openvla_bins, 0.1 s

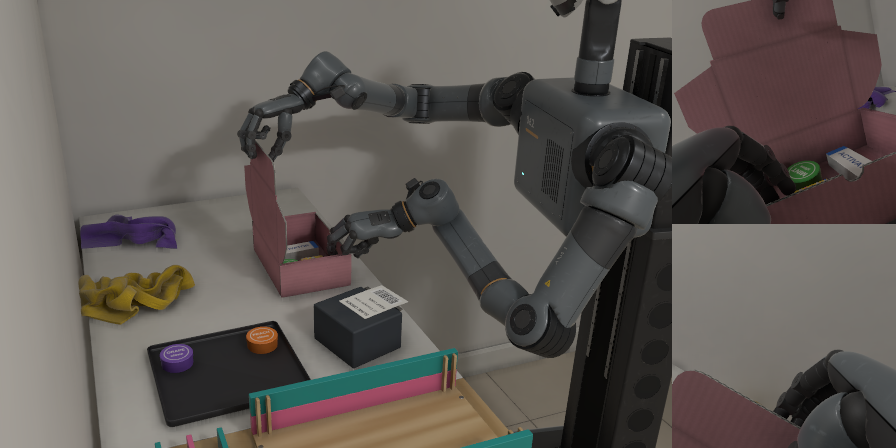R -150 -143 1457, -24 97 9, -88 -18 -43, 23, tips 17 27 124, 25 67 124, 6 65 125, -13 40 67. L 21 54 1519, -43 67 61, 89 17 43, 40, tips 17 -17 124, 26 -73 125, 6 -74 125, -13 -40 66. Base. Camera 736, 0 -91 -41

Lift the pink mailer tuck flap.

128 128 128 128 128 128 37 128 129 128 128 127 128 128 127 128 128 128 128 128 128 127 128 128 128 84 128 127 128 128 129 128 128 129 128 128 128 128 128 128 128
